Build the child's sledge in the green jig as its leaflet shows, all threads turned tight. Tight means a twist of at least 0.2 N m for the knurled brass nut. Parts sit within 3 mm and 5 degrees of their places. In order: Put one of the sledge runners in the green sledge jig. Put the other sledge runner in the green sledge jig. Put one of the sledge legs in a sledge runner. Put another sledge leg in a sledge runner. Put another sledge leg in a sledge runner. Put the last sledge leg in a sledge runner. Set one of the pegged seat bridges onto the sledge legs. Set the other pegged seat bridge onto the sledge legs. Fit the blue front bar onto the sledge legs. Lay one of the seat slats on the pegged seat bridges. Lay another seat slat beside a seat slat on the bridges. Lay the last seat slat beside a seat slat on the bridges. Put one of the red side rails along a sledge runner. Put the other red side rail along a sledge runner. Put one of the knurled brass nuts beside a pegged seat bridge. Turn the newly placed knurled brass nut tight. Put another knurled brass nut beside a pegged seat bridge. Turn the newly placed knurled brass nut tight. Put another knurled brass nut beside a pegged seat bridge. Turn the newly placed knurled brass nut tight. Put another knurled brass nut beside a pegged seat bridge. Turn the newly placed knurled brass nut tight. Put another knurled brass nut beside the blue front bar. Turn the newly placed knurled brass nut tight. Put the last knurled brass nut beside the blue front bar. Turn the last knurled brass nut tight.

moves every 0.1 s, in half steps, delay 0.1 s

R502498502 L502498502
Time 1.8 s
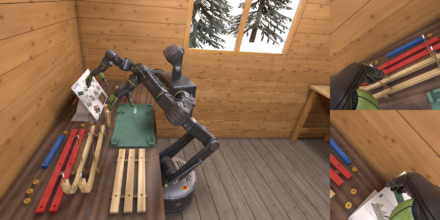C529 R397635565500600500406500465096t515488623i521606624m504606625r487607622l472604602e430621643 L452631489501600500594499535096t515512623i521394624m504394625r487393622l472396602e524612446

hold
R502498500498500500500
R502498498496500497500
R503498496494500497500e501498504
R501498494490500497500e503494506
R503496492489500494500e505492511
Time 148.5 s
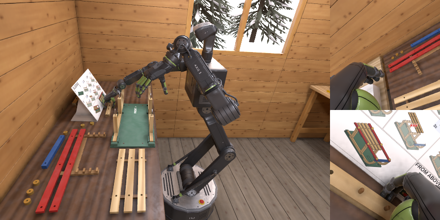C529 R399704617500600499401500487044t515518625i523576625m506576626r490540566l479539560e489621636 L495587442500600500596500527096t515512623i521394624m504394625r487393622l472396602e566589416

hold
Rm500495500
Rt500505500i500495500m500495500
Rt500505500m500495500
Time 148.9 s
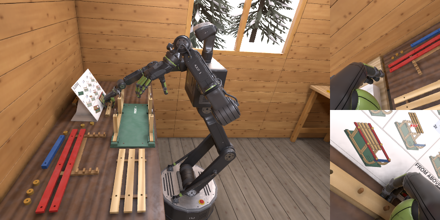C529 R399703617500600500401500487032t515524625i523571625m506571626r490540566l479539560e489620636 L495587442500600500596500527096t515512623i521394624m504394625r487393622l472396602e566589416

Rt500499500i500495500m500495500
Rt500503499i500499500m500498499
Rt501508498i500498499m500497498r500500498l500501498
Rt501514497i500497499m500496498r500500497l501500497
Ri499496499l501500497
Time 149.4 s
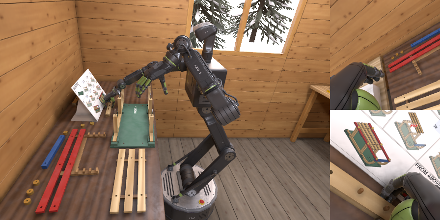C529 R399704617500600500401500487029t515525624i524569625m506568625r490540565l479539559e489620636 L495587442500600500596500527096t515512623i521394624m504394625r487393622l472396602e566589416

Ri499495499m500494498r500500497l501501497
Rr500500497l501500497
Rl500500498
Rr500500497l500500498
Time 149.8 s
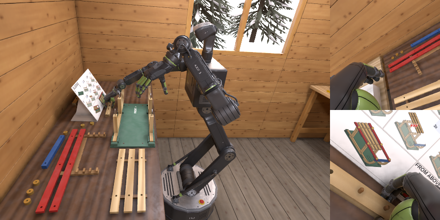C529 R399704617500600500401500487028t515526624i523569625m506568625r490540561l479540555e489620636 L495587442500600500596500527096t515512623i521394624m504394625r487393622l472396602e566589416

hold
R502494502r500501497l500501498
R502478502
R502454500
R502426500r499501498l500501498e500448528
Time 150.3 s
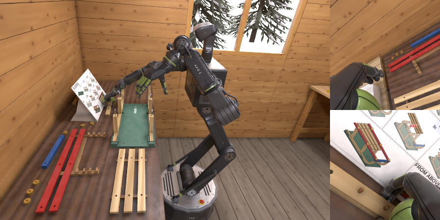C529 R399702617500600500401500487028t515526624i523569625m506568625r491541558l479540553e489619637 L494587442500600500596500527096t515512623i521394624m504394625r487393622l472396602e566589416

R504404500e505434534
R502390500e507436532
R504384500e510438529
R506382498498498500500r500502500e514442529
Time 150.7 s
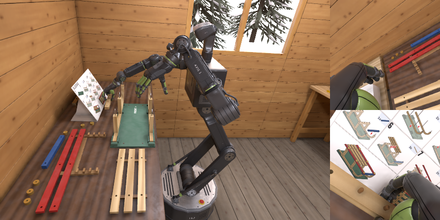C529 R399684617500600501401500487028t515526624i523569625m506568625r490542556l478541551e490607644 L495587442500600500596500527096t515512623i521394624m504394625r487393622l472396602e566589416

R512382495498492500500e518448527
R527388488500480498500e523454530
R545394480500466498500e529460536
R566412468500450498500e538470541
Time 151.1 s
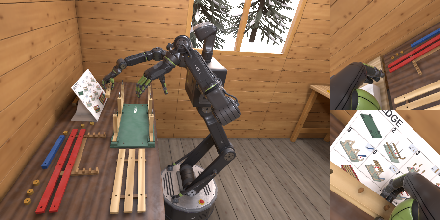C529 R402659615499600500402500481028t515526624i523569625m506568625r490543556l478541551e495595651 L495587442500600500596500527096t515512623i521394624m504394625r487393622l472396602e566589416

R581430461498438500500
R591456456500430500500
R594474452500426498500
R596488450500424498500
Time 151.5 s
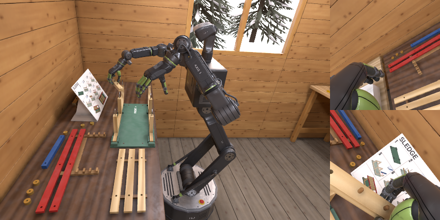C529 R418644608499600501419499442028t515526624i523569625m506568625r490543556l478541551e503591660 L495587442500600500596500527096t515512623i521394624m504394625r487393622l472396602e566589416

R598496450498424498500
R598500452498424498500e507512507
R596502452498424498500e502504502
R591502454498428498500
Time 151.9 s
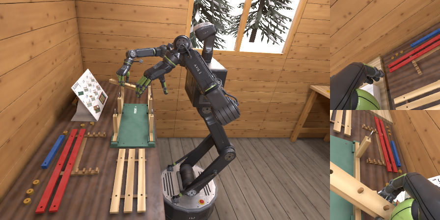C529 R438643598499600501461500408028t515526624i523569625m506568625r490543556l478541551e507594664 L495587442500600500596500527096t515512623i521394624m504394625r487393622l472396602e566588416

R583506459500436498500
R560510471500454498500
R535516483500472498500
R515512493
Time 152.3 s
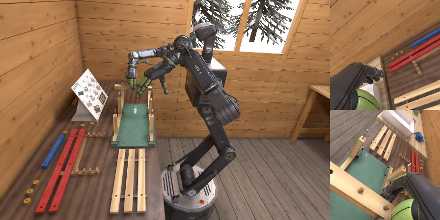C529 R455644590499600500505500400028t515526624i523569625m506568625r490543556l478541551e506595664 L495587442500600500596500527096t515512623i521394624m504394625r487393622l472396602e566589416

hold
hold
hold
R504504500
